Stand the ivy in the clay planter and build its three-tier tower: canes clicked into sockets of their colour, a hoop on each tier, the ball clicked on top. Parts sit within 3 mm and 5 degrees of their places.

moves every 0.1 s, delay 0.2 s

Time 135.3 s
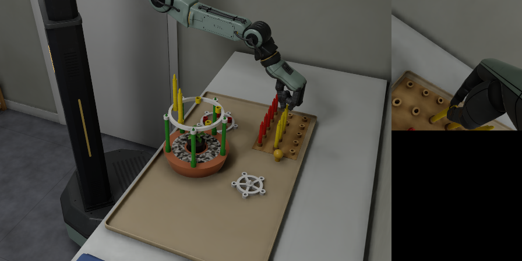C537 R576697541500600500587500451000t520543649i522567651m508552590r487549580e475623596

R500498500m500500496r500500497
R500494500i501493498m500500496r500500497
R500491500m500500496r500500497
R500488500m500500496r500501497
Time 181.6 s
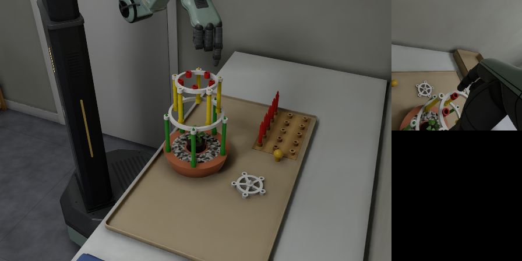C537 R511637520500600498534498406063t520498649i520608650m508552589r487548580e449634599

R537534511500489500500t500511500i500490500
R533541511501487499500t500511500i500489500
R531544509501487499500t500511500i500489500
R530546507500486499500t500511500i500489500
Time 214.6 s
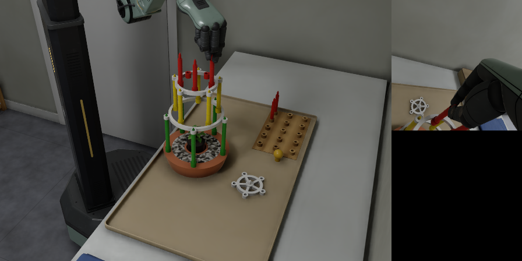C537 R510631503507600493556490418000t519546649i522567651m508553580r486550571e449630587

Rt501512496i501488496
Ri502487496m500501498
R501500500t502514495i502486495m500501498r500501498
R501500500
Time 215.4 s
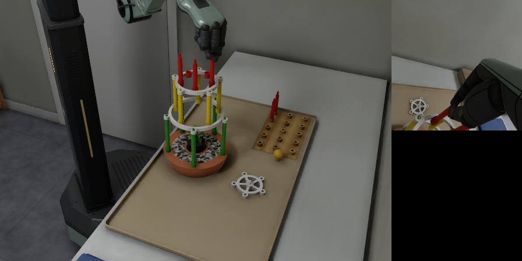C537 R510631503507600493556490418000t519547648i522567650m508554578r486551569e450630587

R500502500t501504499i501496499m500501500
Rt500499500i500501500m500500501
hold
hold
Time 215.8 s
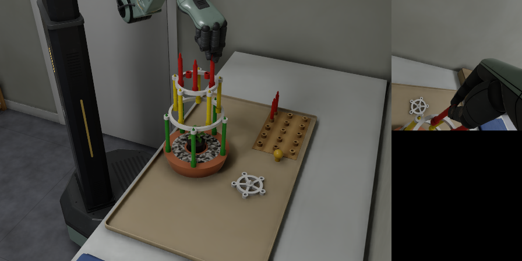C537 R510631503507600493556490418000t519546648i522568651m508554577r486552568e449630587

Rt500499500i500501500
R500499500t500497500i499503500
R502497502t501493500i499507500m500500502r500499503
R509493508t501493500m500499506r500498507
R519491514500499500500m500500505r500497508
R531500522500498500500m500499508r500499506
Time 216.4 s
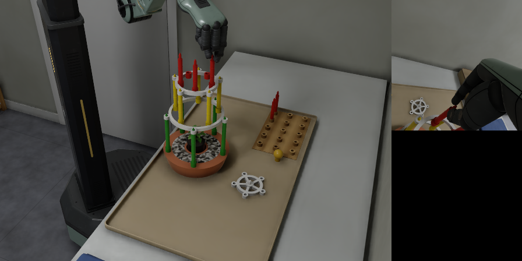C537 R511630504507600493556490418004t519540649i521573651m508554579r486551570e450630587

R538512529500498500500r500499504
R539521532501497500500
R535526532501496501500m500500502r500500502
R529532531501494501500
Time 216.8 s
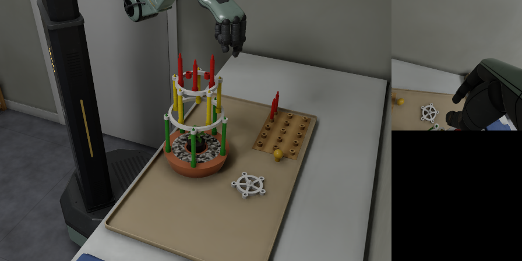C537 R525632514507600493559490420008t519537649i521576651m508552588r486548578e454630591

R523538529501490501500
R518542528501488502500
R516543527502489502500
R518543527502489502500
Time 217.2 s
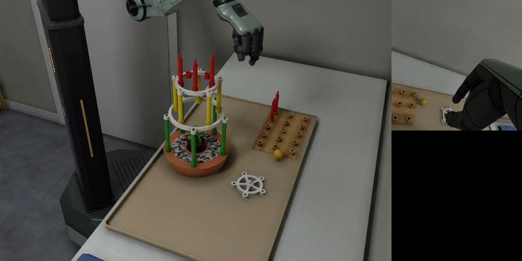C537 R537648528504600495568494427008t519537649i521576651m508552589r486549580e455632599

R521542526501489501500
R524540526501490501500
R528538526501491501500
R531536525501492500500
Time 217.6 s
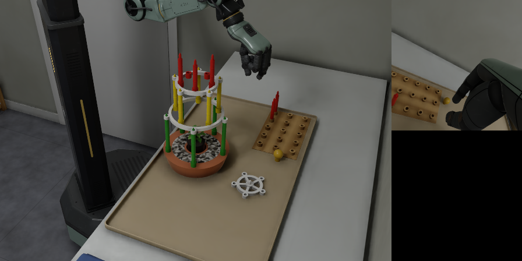C537 R546667540501600498579498439008t519537649i521576651m508552589r486549580e452635605

R532536525501492500500
R532534525501492500500
R530532523501492500500
R522529517500494499500
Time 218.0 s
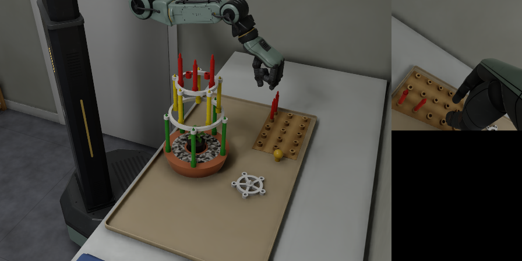C537 R559684552499600500587500450008t519537649i521576651m508552589r486549580e457634607

R514523510500497499500
R506512504
R502502500500499499500
hold
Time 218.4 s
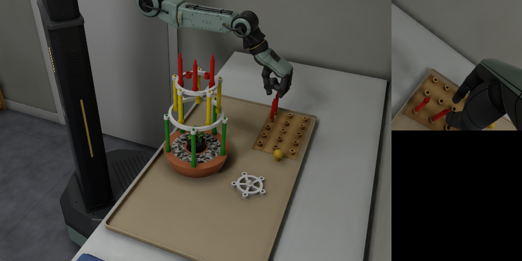C537 R568696559499600500590501457008t519537649i521576651m508552590r486549580e463631607

R499500499
R499501500
R499507500
R499513499t500501500i500497499
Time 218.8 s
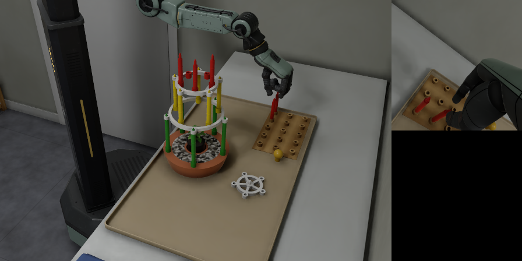C537 R568696559500600500591500458008t519537649i521576651m508552589r486549580e463631607

R499513499t500502500i500496499
R500511500t500506499i501493498m500500497r500500498
R500506500t500499500i500501500m499500500r501500500
Rt500502500i500498500m499500500r500500499
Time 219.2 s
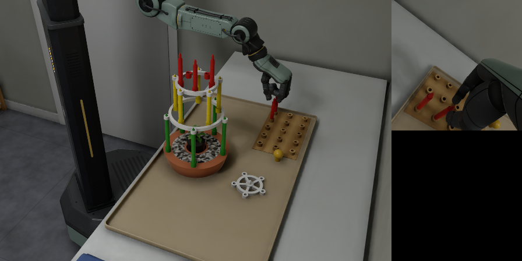C537 R568701558500600500591500458005t520538648i521573650m508552589r486549580e463631606

Rt500499501i500503501m500500502r500500501
Rt500503500i500499500m501500500r499500500
R500500500t500501500i500500501m500500501r500500501
Rt500504500i500496500
Rt500505500i500495500
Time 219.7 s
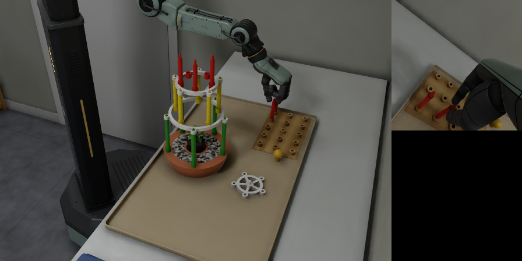C537 R568702558500600500591500458002t519541649i521572650m508552589r486549579e463631606

Ri501494500
Rt500505500i501495500
Rt500503499i500497499m500500499
Rt501507497i501494497m500500497r500500497
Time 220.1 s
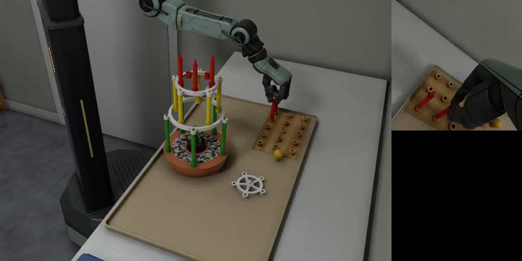C537 R568702558500600500591500458000t520544649i522568651m508552590r486549580e463631606

Rt501507497i501493497m500500496r500500496
R500497500t500508498i501492498m500500496
R500494500m500500496r500500497
R500490500t501508498m500500496r500500497
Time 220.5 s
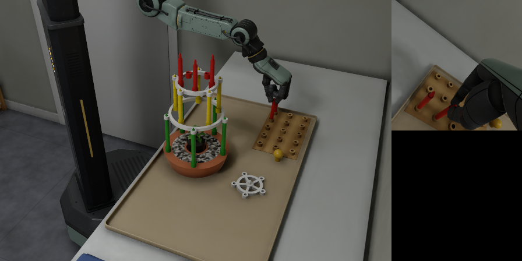C537 R568702558500600500591500458000t520545648i522567650m508552586r486549577e463631606

R499487501i501492497m500500496r500500497
R500483500m500500496r500501497
R500483500m501500496r500501497
R500489500
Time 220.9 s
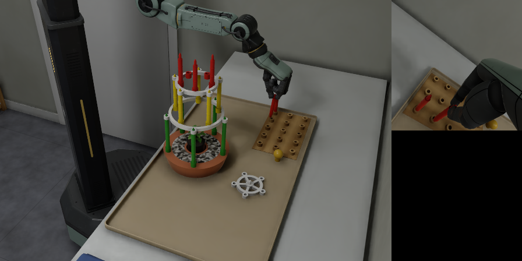C537 R568697559500600500591500458000t519545649i522567650m508552581r487549573e463631607

Rm500501497r500501497
hold
hold
Rm500501499r500501499
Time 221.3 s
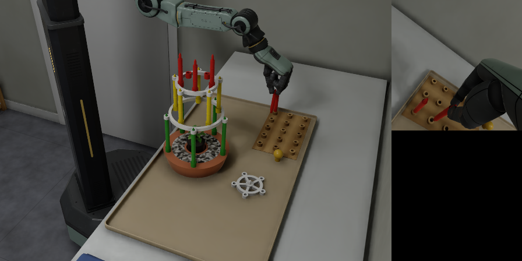C537 R568693558500600500591500458000t519545649i522567650m508553577r486550569e462632607

hold
hold
R499499500
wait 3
R500488501500502500500
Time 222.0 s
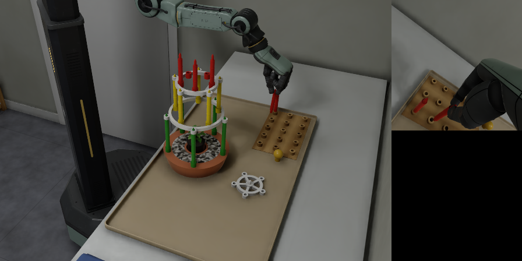C537 R567693558500600500591500458000t519545649i522567650m508554576r486551568e462632607

R499474500500503500500
R496462498499505500500
R492455495499506500500
R487454491500506500500
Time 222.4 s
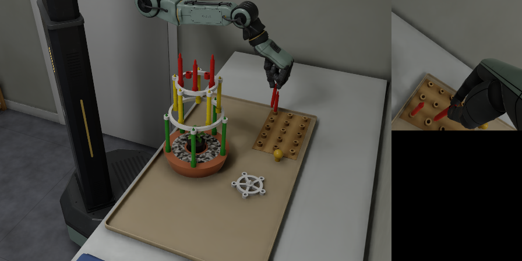C537 R567685558500600500589500455000t519545649i522567650m508554576r486551568e462632607

R481457486500506500500
R475462482500506500500
R470466479500506500500
R468469477500506500500
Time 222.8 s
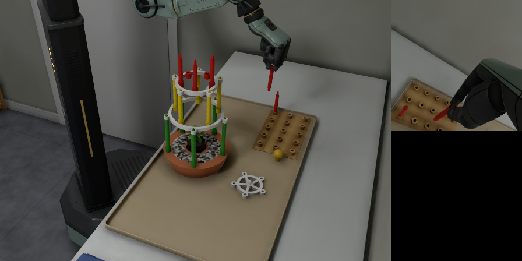C537 R560665554501600499584498446000t519545649i522567650m508554576r486551568e460632607

R466470476500506500500
R466471476500506501500
R466471476499506501500
R466471476499506501500
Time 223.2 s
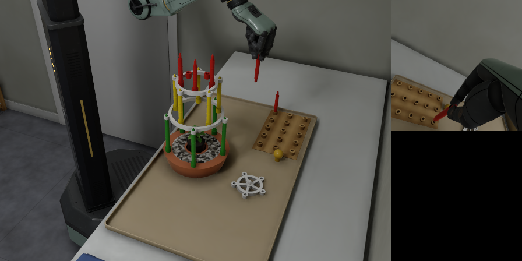C537 R546651543502600498579497439000t519545649i522567650m508554576r486551568e456633605

R466471476500506500500
R466470475500506500500
R466470475500506501500
R467471476500506501500
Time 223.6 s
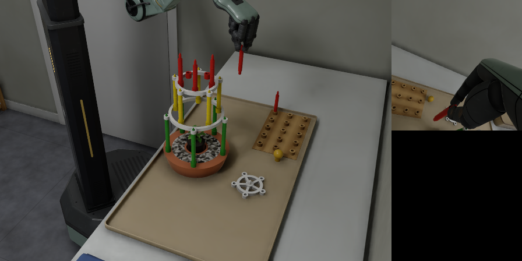C537 R531638533503600497573496432000t519545649i522567650m508554576r486551568e454633600

R467472476499506500500
R467473476499507500500
R468479477500507501500
R475492482500506500500
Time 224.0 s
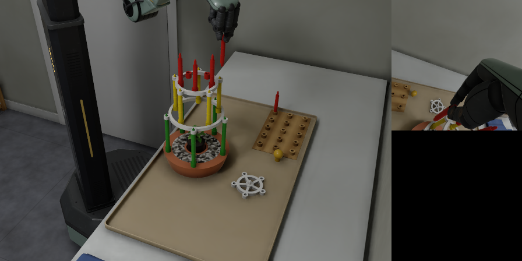C537 R516625522503600496566495425000t519545649i522567650m508554576r486551568e453631592

R484505489499505500500
R493506495
hold
hold
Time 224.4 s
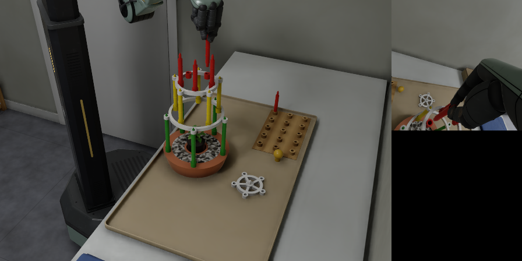C537 R507623515503600496560495420000t519545649i522567650m508554576r486551568e451630588

hold
R500506501501500500500
R501511502502500499500
R501511501502500499500
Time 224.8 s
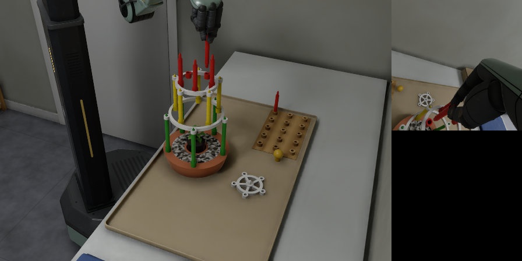C537 R507623515503600495560495420000t519545649i522567650m508554576r486551568e451630588

R501509501
R500508500
R500507500
Rt502508498
